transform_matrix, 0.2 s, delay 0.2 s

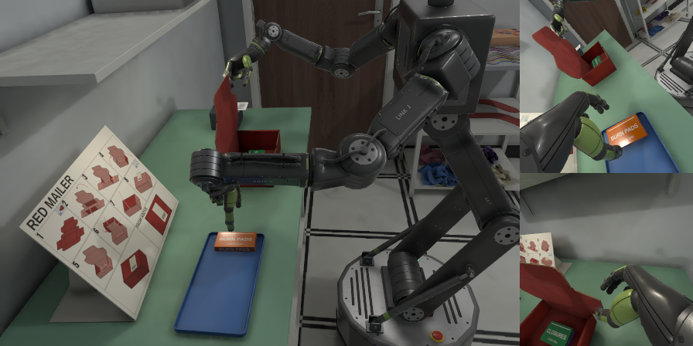R 605 -193 1042, 0 71 -71, 100 0 1, 32, tips 15 23 124, 24 70 126, 6 70 125, -10 40 66, -21 39 59. L 527 378 919, 0 0 -100, -8 100 0, 72, tips 15 -3 124, 24 -90 125, 7 -90 125, -10 -40 66, -22 -39 60. Base. Camera 308 1133 1517, 16 -83 -53, -99 -13 -8
right matrix: -0.006 1.000 0.004 0.605 0.705 0.001 0.709 -0.193 0.709 0.007 -0.705 1.042; gripper: 0.032; thumb: 0.015 0.023 0.124; index: 0.024 0.070 0.126; middle: 0.006 0.070 0.125; ring: -0.010 0.040 0.066; little: -0.021 0.039 0.059
left matrix: -0.997 -0.080 0.000 0.527 -0.080 0.997 0.000 0.378 0.000 0.000 -1.000 0.919; gripper: 0.072; thumb: 0.015 -0.003 0.124; index: 0.024 -0.090 0.125; middle: 0.007 -0.090 0.125; ring: -0.010 -0.040 0.066; little: -0.022 -0.039 0.060
base: 0.000 0.000 0.000

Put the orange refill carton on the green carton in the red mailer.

right matrix: -0.006 1.000 0.004 0.604 0.704 0.001 0.710 -0.192 0.710 0.007 -0.704 1.042; thumb: 0.015 0.024 0.125; middle: 0.006 0.071 0.126; ring: -0.010 0.040 0.067
left matrix: -0.999 -0.037 -0.001 0.528 -0.037 0.999 0.000 0.379 0.001 0.000 -1.000 0.918; index: 0.024 -0.091 0.125; middle: 0.007 -0.091 0.125; little: -0.021 -0.039 0.060
